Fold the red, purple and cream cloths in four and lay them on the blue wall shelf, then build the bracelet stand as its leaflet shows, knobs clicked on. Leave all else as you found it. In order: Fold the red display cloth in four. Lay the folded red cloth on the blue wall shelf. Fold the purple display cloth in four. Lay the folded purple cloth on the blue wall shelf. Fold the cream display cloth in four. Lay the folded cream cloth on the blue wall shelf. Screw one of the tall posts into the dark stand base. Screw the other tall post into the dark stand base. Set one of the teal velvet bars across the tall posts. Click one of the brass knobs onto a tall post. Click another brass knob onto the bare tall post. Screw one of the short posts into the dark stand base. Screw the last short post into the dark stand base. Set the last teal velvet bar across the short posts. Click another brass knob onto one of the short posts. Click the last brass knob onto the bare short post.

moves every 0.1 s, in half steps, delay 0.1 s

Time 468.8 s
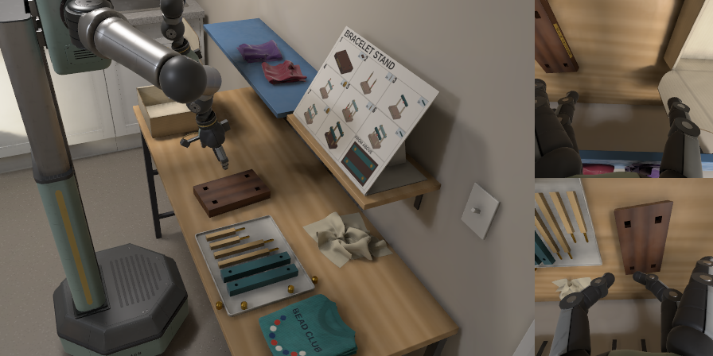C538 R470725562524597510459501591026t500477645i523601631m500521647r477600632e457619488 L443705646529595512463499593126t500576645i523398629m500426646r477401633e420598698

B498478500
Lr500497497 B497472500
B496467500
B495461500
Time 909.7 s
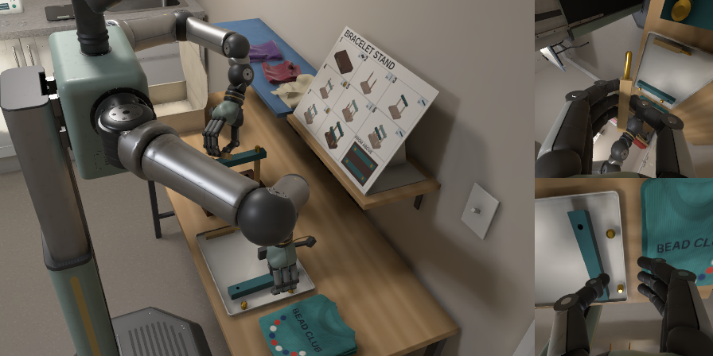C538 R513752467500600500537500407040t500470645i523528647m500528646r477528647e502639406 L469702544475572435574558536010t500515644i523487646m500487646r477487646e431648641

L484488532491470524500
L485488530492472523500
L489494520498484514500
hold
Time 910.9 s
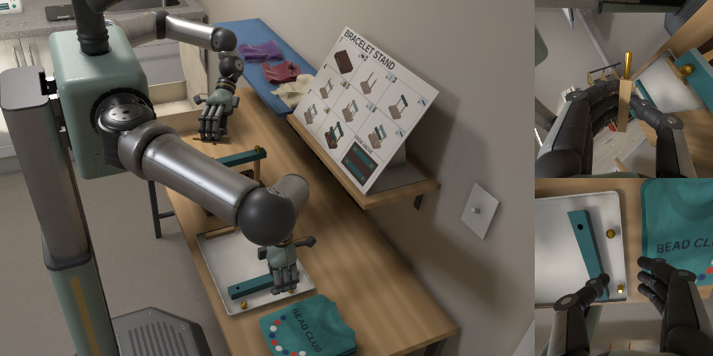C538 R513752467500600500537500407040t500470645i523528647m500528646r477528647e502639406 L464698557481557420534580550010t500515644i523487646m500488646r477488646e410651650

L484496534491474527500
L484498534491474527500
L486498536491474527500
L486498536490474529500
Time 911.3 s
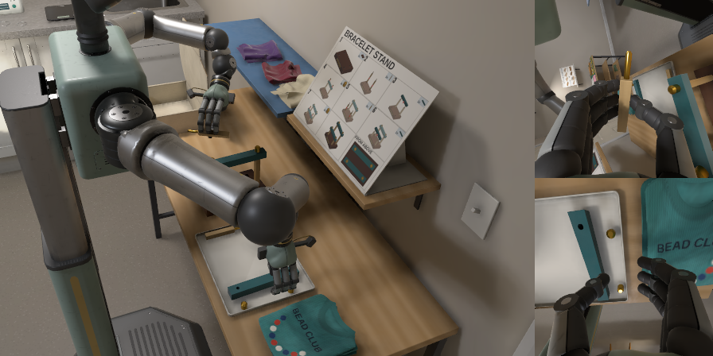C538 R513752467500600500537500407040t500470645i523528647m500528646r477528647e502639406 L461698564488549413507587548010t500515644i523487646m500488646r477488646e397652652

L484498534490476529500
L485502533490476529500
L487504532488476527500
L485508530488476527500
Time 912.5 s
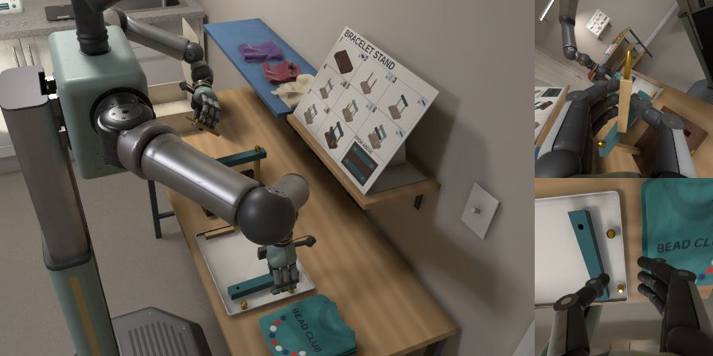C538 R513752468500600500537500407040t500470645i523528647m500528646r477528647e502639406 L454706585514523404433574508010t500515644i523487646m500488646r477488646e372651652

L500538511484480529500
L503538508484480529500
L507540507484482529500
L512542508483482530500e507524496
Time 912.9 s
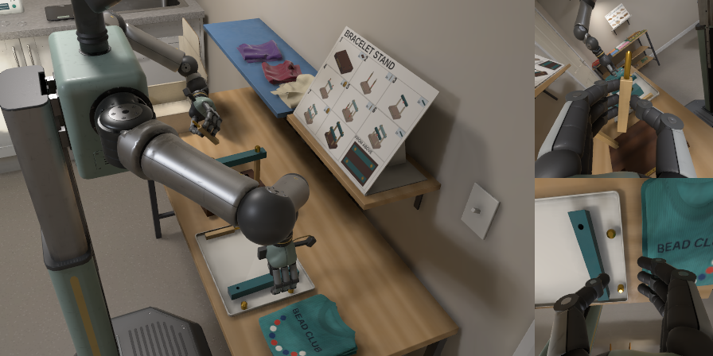C538 R513752468500600500537500407040t500470645i523528647m500528646r477528647e502639406 L455715589523515404419557489010t500515644i523487646m500488646r477488646e371655651

L517542508481482529500
L524542509481482529500t500478490i500514494
L527546512481482529500
L530548512481484529500
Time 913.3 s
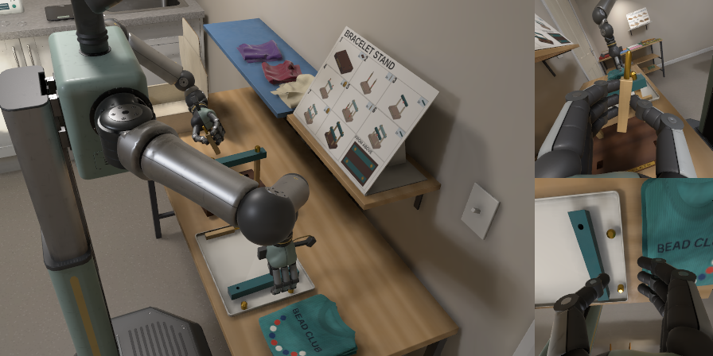C538 R513752468500600500537500407040t500470645i523528647m500528646r477528647e502640406 L459724591533508406411535471010t500515644i523488646m500488646r477488646e372662649

L534552513480486530500
L539556514478486529500
L537554516481486526500
L524532509488490516500
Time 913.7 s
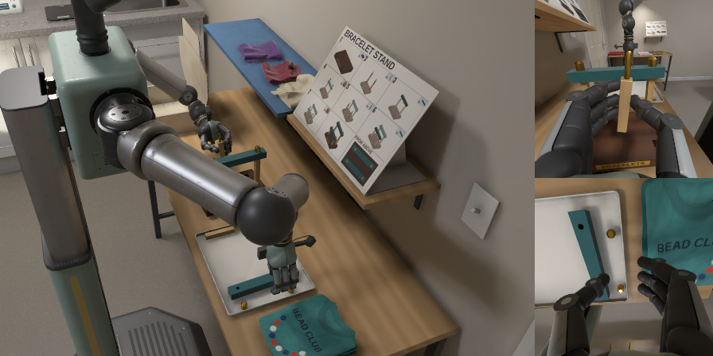C538 R513752468500600500537500407040t500470645i523528647m500528646r477528647e502640406 L467736594542502409410509458010t500516644i523488646m500488646r477488646e377674645

L509510503
hold
hold
L499500499
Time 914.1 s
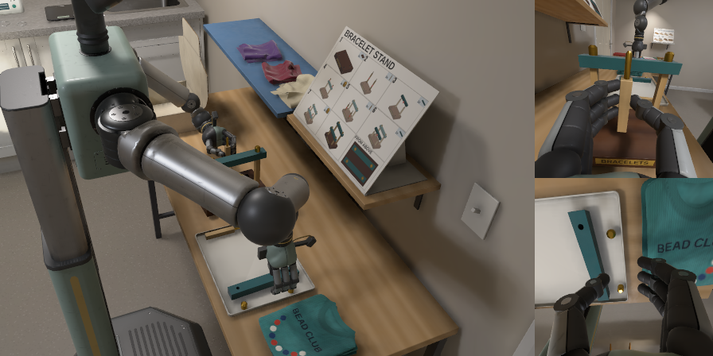C538 R513752468500600500537500407040t500470645i523528647m500528646r477528647e502640406 L471740596546500411411500454010t500516644i523488646m500488646r477488646e380679643

L503502500501500501500
L509502503
L514504505
L520508505
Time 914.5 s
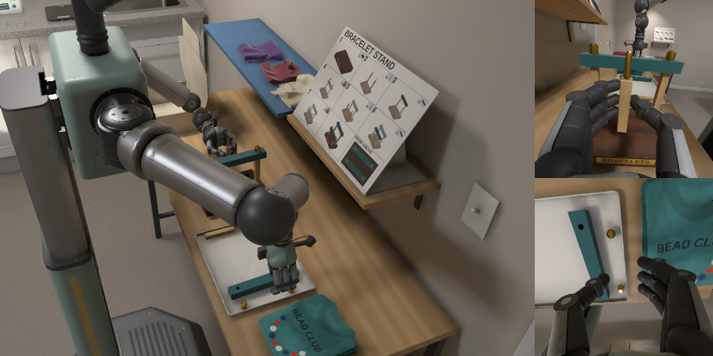C538 R513752468500600500537500407040t500470645i523528647m500528646r477528647e502640406 L472741596546500411411499454010t500516644i523488646m500488646r477488646e381679643

L523510505
L526510508501500501500
L526512508
L526510508
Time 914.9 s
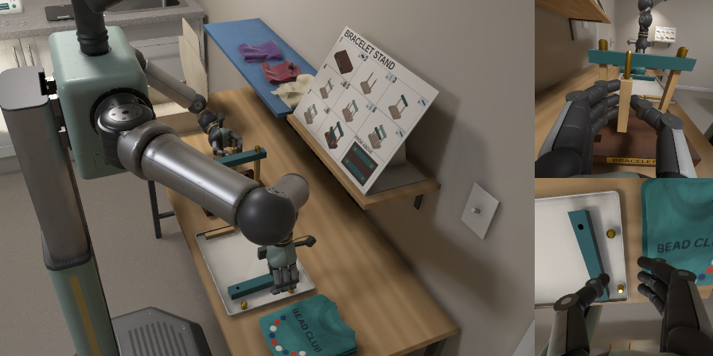C538 R513752468500600500537500407040t500470645i523528647m500528646r477528647e502640406 L477743598546501411411499454010t500516644i523488646m500488646r477488646e386681642

L524510506
L524510506501498501500
L526510505
L520510505
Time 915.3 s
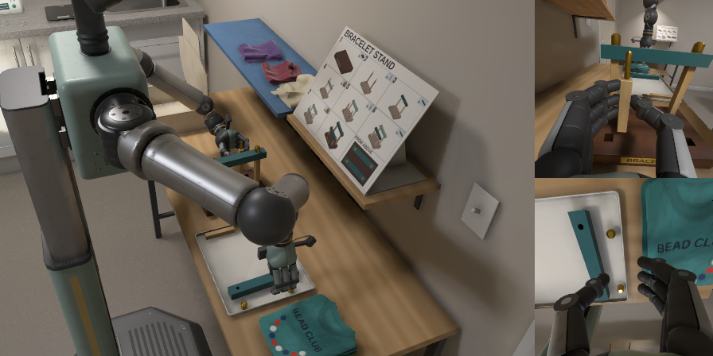C538 R513752468500600500537500407040t500470645i523528647m500528646r477528647e502640406 L483746600546501411411499454010t500516644i523488646m500488646r477488646e393683640

L516506504
L510504504
L504502501
hold
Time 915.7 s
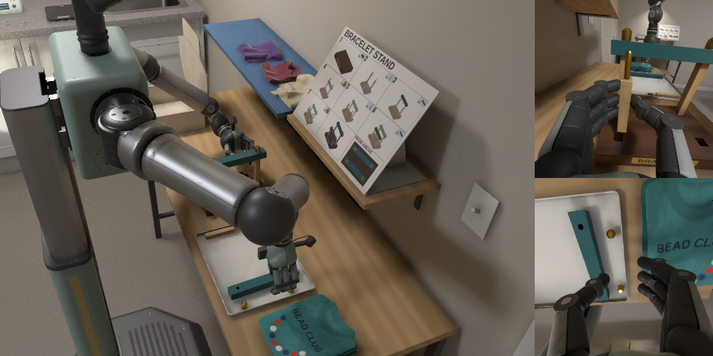C538 R513752467500600500537500407040t500470645i523528647m500528646r477528647e502640406 L487748601547502412412499453010t500516644i523488646m500488646r477488646e398684639

L500498500
hold
L499498499
hold
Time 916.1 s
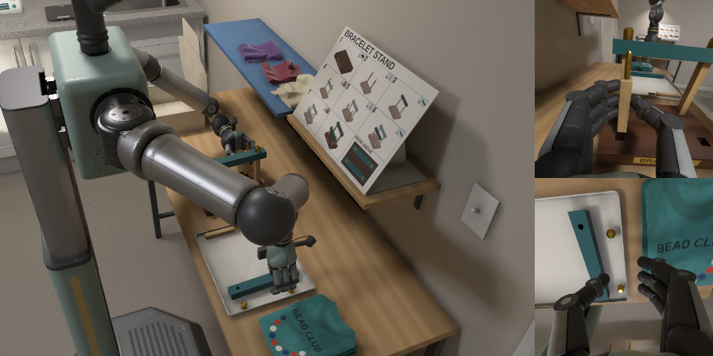C538 R513752467500600500537500407040t500470645i523528647m500528646r477528647e502640406 L487748601547502412412499453010t500516644i523488646m500488646r477488646e398684639

hold
L497500500
L497502500
L500504500
L500504500
L500506500
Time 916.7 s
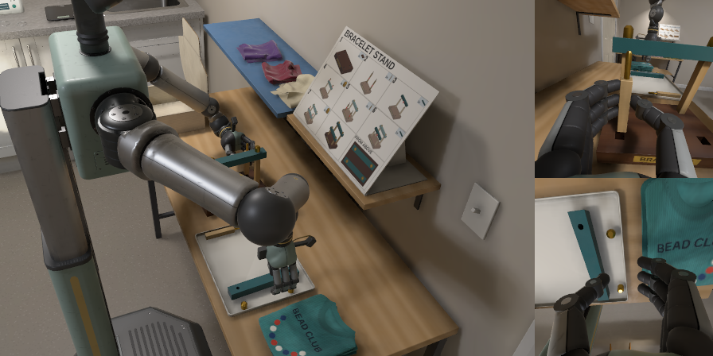C538 R513752467500600500537500407040t500470645i523528647m500528646r477528647e502640406 L487749601547502412412499453010t500516644i523488646m500488646r477488646e399685638

L500508500
L500508500
L499506501
L497504500
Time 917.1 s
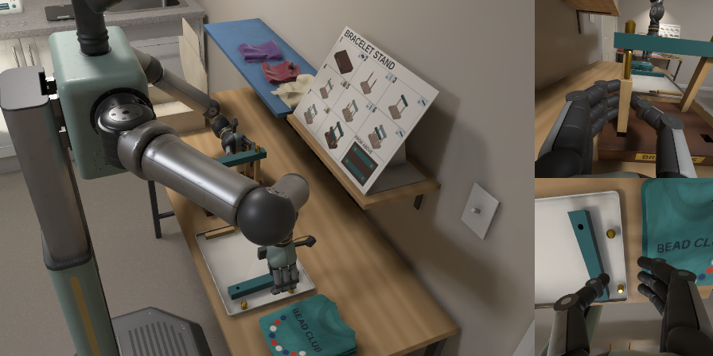C538 R513752467500600500537500407040t500470645i523528647m500528646r477528647e502640406 L487751602547502412412499453010t500516644i523488646m500488646r477488646e400686637

L499502499
L499502499
hold
hold
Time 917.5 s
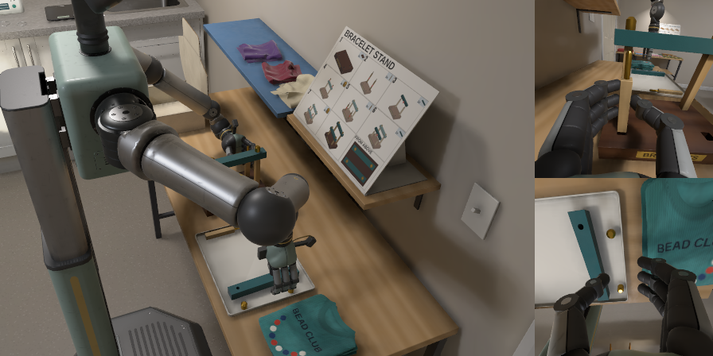C538 R513752467500600500537500407040t500470645i523528647m500528646r477528647e502640406 L487752602547502412412499453010t500516644i523488646m500488646r477488646e401686637

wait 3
L497500500
hold
L499500499
L499502499
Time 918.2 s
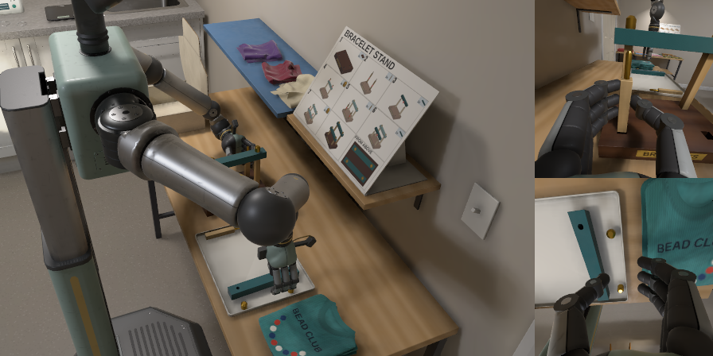C538 R513752467500600500537500407040t500470645i523528647m500528646r477528647e502640406 L487752602547502412412499453010t500516644i523488646m500488646r477488646e401686637

L497502500
L497504500
hold
L497506500
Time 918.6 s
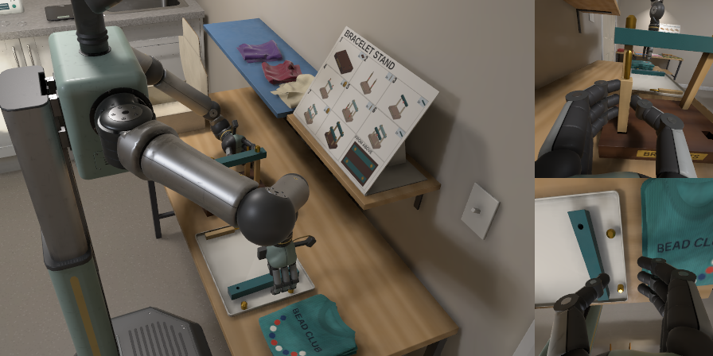C538 R513752467500600500537500407040t500470645i523528647m500528646r477528647e502640406 L487752602547501411411499453010t500516644i523488646m500488646r477488646e402686636

L497508500501500501500
hold
L497510500
hold
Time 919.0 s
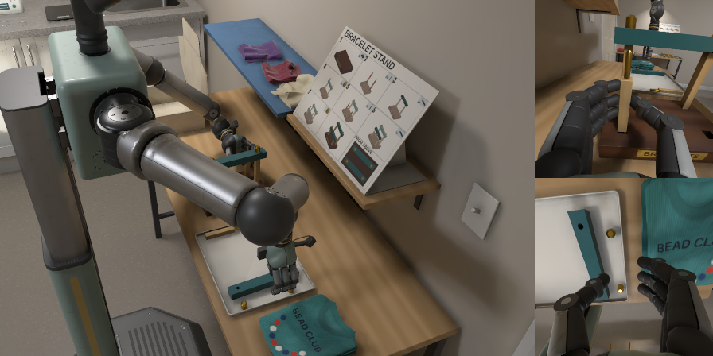C538 R513752467500600500537500407040t500470645i523528647m500528646r477528647e502640406 L487752602546502411411499454010t500516644i523488646m500488646r477488646e402687636

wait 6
L496508499
L496506499
L497504500
L497502500
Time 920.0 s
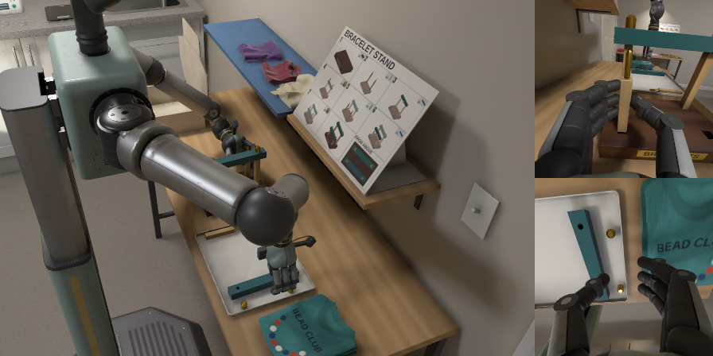C538 R513752467500600500537500407040t500470645i523528647m500528646r477528647e502640406 L487752602546502411411499454010t500516644i523488646m500488646r477488646e402687636

L497500500
L497498500
L496498502
hold
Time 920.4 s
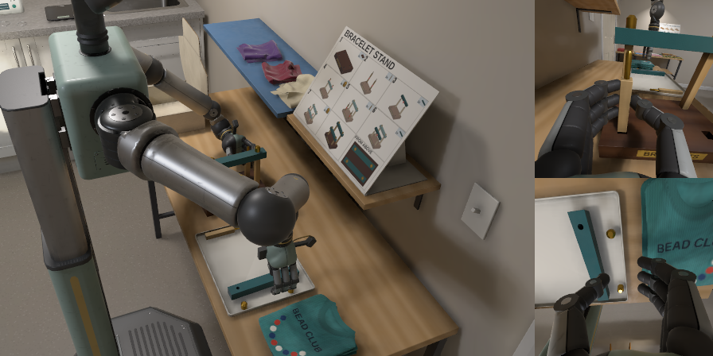C538 R513752467500600500537500407040t500470645i523528647m500528646r477528647e502640406 L488752602546502411411499454010t500516644i523488646m500488646r477488646e402686637

L496498502
hold
hold
hold
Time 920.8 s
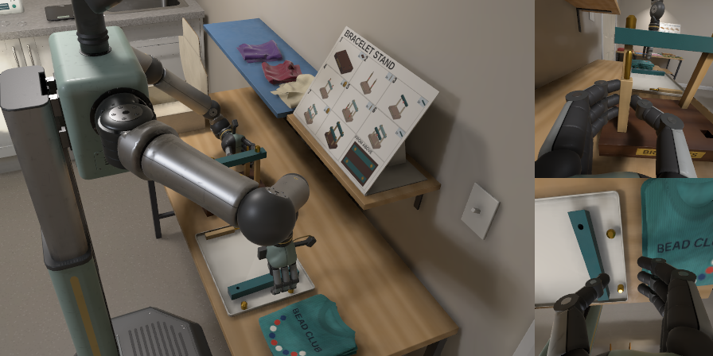C538 R513752467500600500537500407040t500470645i523528647m500528646r477528647e502640406 L487752602547502412412499453010t500516644i523488646m500488646r477488646e401686637

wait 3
L497500500
L497502500
L499502499
L499502499
L497502500
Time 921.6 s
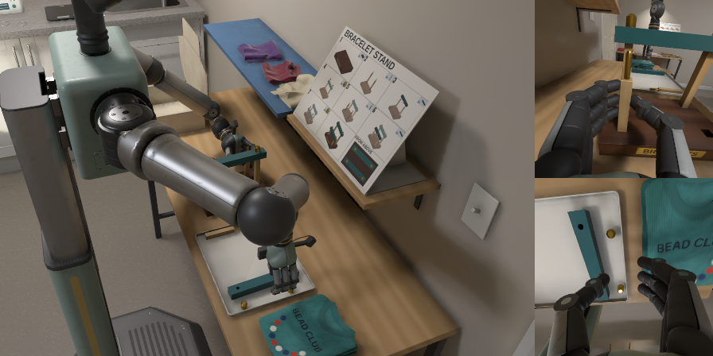C538 R513752467500600500537500407040t500470645i523528647m500528646r477528647e502640406 L487753602547502412412499453010t500516644i523488646m500488646r477488646e402686637

L497502500
hold
hold
L497500500
hold
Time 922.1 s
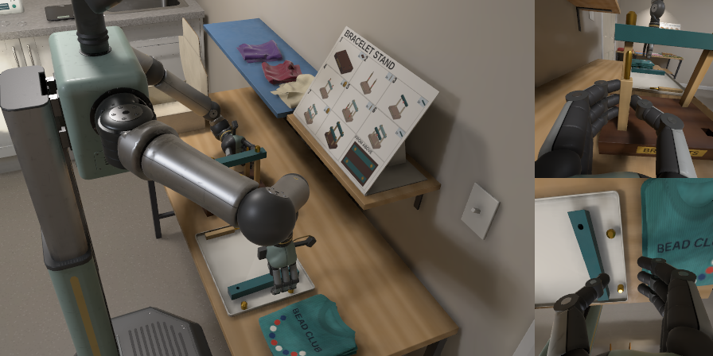C538 R513752467500600500537500407040t500470645i523528647m500528646r477528647e502640406 L487753602547502411411499453010t500516644i523488646m500488646r477488646e402687636

hold
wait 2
L499500499
L499502499
L497504500
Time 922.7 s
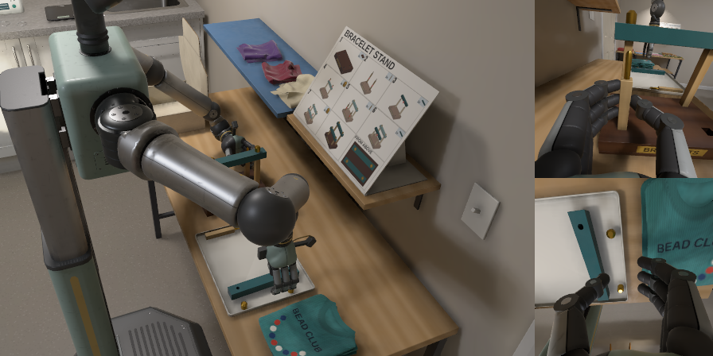C538 R513752467500600500537500407040t500470645i523528647m500528646r477528647e502640406 L487754602547502412412499453010t500516644i523488646m500488646r477488646e403687636

L497504500
L499506499
L499506499
L499506499
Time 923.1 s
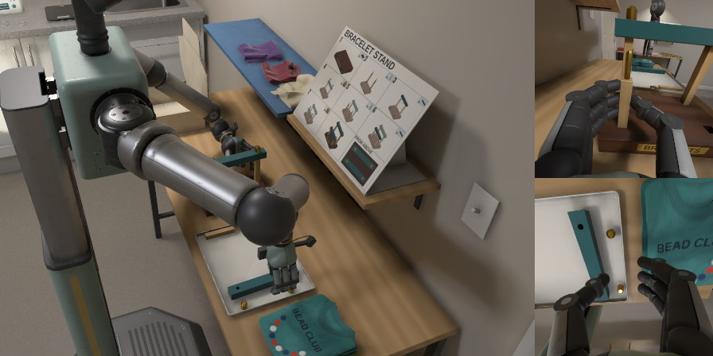C538 R513752467500600500537500407040t500470645i523528647m500528646r477528647e502640406 L487755602547502412412499453010t500516644i523488646m500488646r477488646e403688635

L497508500
L497508500
L499506499
L499506499
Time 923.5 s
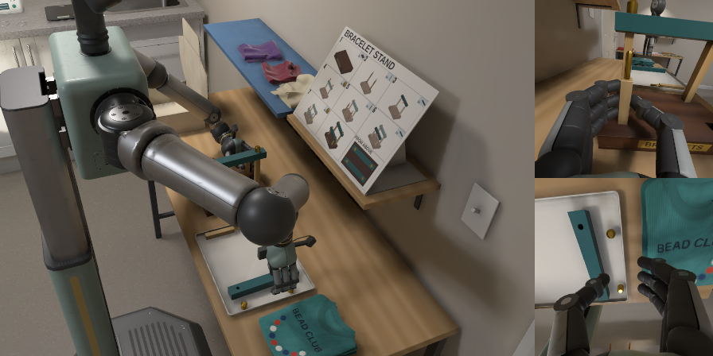C538 R513752467500600500537500407040t500470645i523528647m500528646r477528647e502640406 L487757602547502412412499453010t500516644i523488646m500488646r477488646e405688634

L499506499
L497504500
L497502500
hold
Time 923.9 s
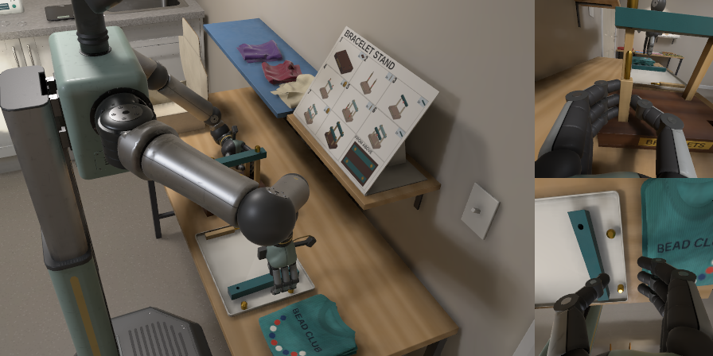C538 R513752467500600500537500407040t500470645i523528647m500528646r477528647e502640406 L487758602547502412412499453010t500516644i523488646m500488646r477488646e406689633

L499500499
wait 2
Lt500483493i500511496m500509497r500509497
Lt500494498i500504499m500503499r500503499
Lt500501500i500499500m500499500r500499500
hold
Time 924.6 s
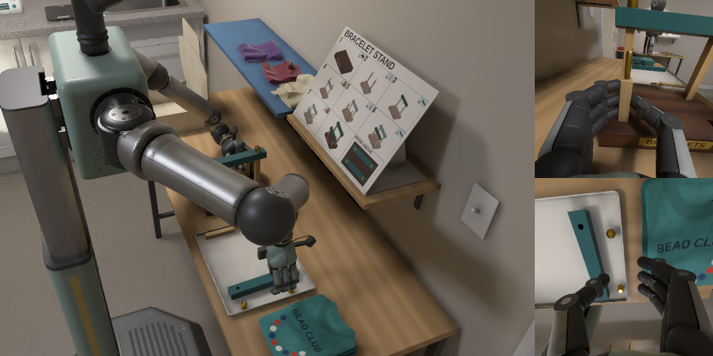C538 R513752467500600500537500407040t500470645i523528647m500528646r477528647e502640406 L487759602547502412412499453011t500516644i523488646m500487646r477487646e406689633

Li500499500m500499500r500499500
Lt500500499i500499500
Lt500502500i500497500m500497500r500497500
Lt500507500i500491500m500492500r500492500
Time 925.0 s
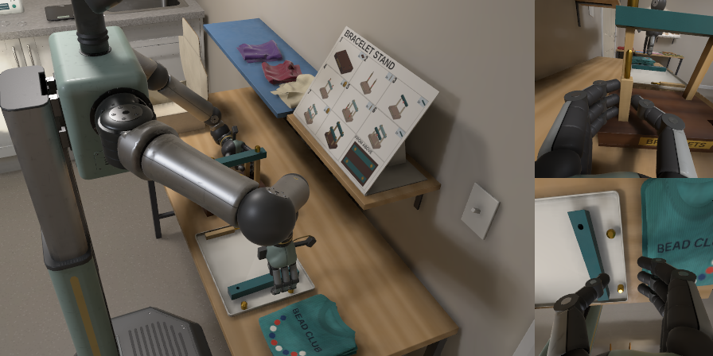C538 R513752467500600500537500407040t500470645i523528647m500528646r477528647e502640406 L487759602547502412412499453015t500518645i523486646m500486646r477486646e406689633

Lt500510500i500490500m500490500r500490500
Lt500507500
hold
hold
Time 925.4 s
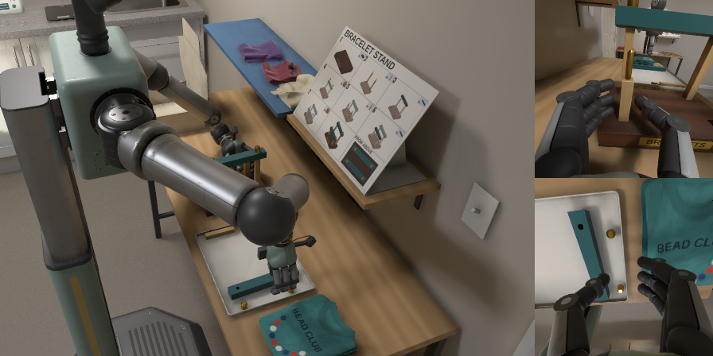C538 R513752467500600500537500407040t500470645i523528647m500528646r477528647e502640406 L487759602547502412412499453031t500526645i523477646m500477646r477477646e406689633

hold
hold
hold
L497492500
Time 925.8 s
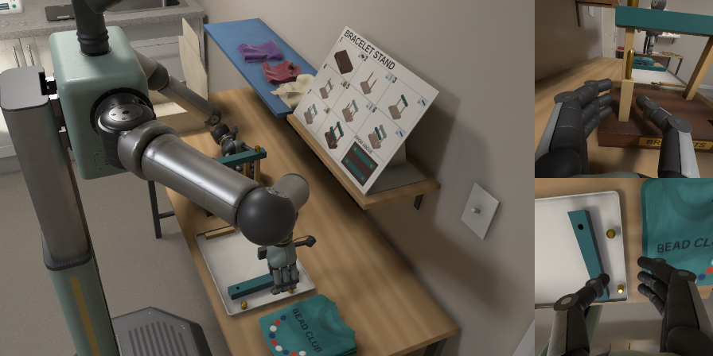C538 R513752467500600500537500407040t500470645i523528647m500528646r477528647e502640406 L487759602547502412412499453034t500527645i523475646m500475646r477475646e406689633

L497484500
L497472500
L499458499
L499444499
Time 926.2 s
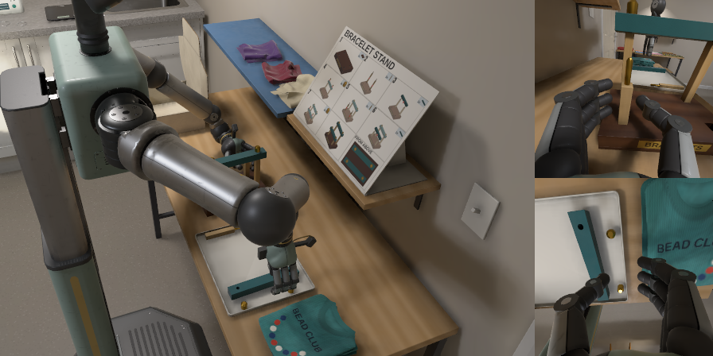C538 R513752467500600500537500407040t500470645i523528647m500528646r477528647e502640406 L487756602547502412412499453034t500527645i523475646m500475646r477475646e404688635

L497432497
L497424497
L497420497
L497426497e465466522
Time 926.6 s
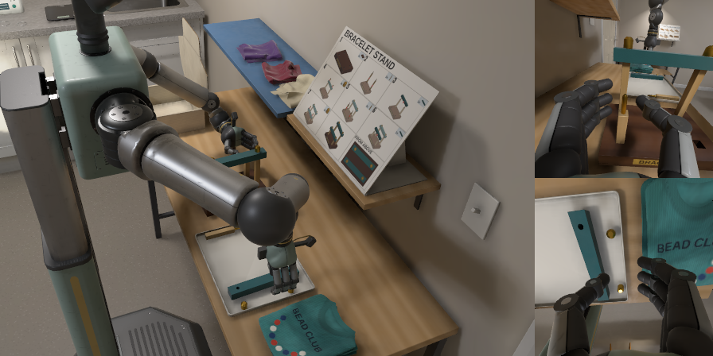C538 R513752467500600500537500407040t500470645i523528647m500528646r477528647e502640406 L487742602547503412412499453034t500527645i523475646m500475646r477475646e395682641

L493436496
L478448488
L457464479
L438472472
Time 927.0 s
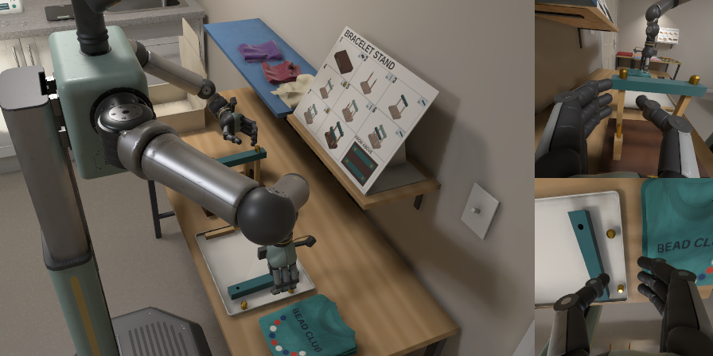C538 R513752467500600500537500407040t500470645i523528647m500528646r477528647e502639406 L485728601546503412411499453034t500527645i523475646m500475646r477475646e386675645

L430476470500500497500
L435478472505504489500
L446478476512508478500
L458478480515510473500
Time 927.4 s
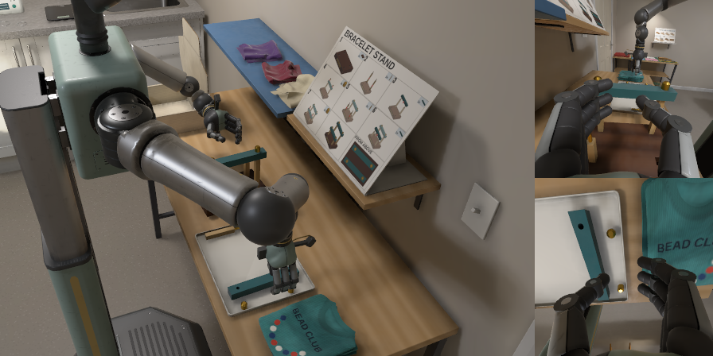C538 R513752467500600500537500407040t500470645i523528647m500528646r477528647e502639406 L472723595546503411411503454034t500527645i523475646m500475646r477475646e373670646

L463480481516510468500
L466480484516512468500
L466478484516514468500
L468478484516514468500
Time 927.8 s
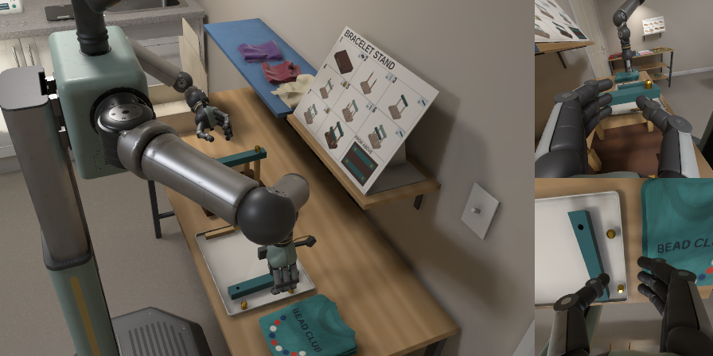C538 R513752468500600500537500407040t500470645i523528647m500528646r477528647e502639406 L464719591540504408411527463034t500527645i523475646m500475646r477475646e369663648

L473482485516512471500
L483488492511508483500
hold
hold
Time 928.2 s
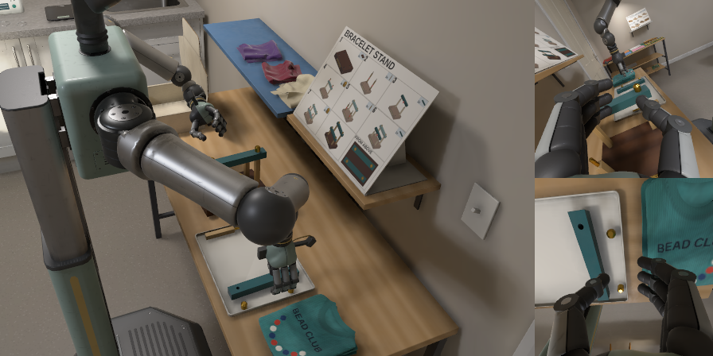C538 R513752467500600500537500407040t500470645i523528647m500528646r477528647e502639406 L458715588533507406416547474034t500527645i523475646m500475646r477475646e368658649

hold
L491492495507506487500
L484484491513514474500
L484482491515516470500
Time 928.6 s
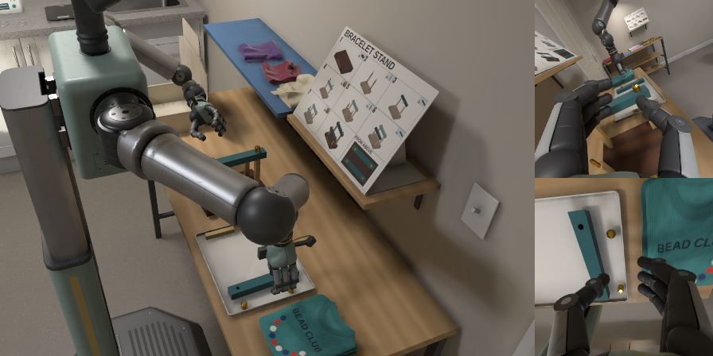C538 R513752468500600500537500407040t500470645i523528647m500528646r477528647e502640406 L457715588532508405417551477034t500527645i523475646m500475646r477475646e368658649

L487482490515516470500
L490482488513516468500
L493482487513516468500
L494480486515518470500
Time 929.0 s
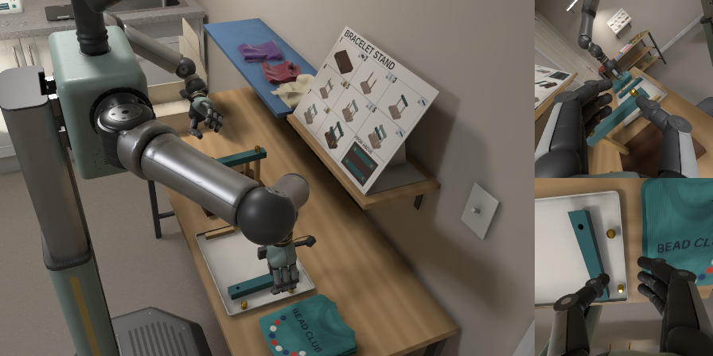C538 R513752468500600500537500407040t500470645i523528647m500528646r477528647e502639406 L455711586523512403429570492034t500527645i523475646m500475646r477475646e369655650

L498480484515518470500
L499482483515518470500
L501482482512518470500
L501480479512518470500
